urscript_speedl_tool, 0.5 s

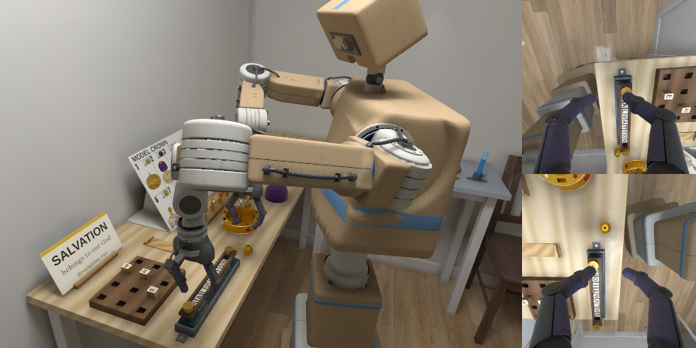R -21 563 877, -1 100 0, 93 1 -36, 40, tips 0 -28 146, 0 28 147. L -121 563 592, 0 100 0, -93 0 36, 40, tips 0 29 146, 0 -28 146. Base. Camera 725, 2 42 91, 100 -4 0

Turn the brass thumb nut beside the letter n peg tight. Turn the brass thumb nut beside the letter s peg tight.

halt
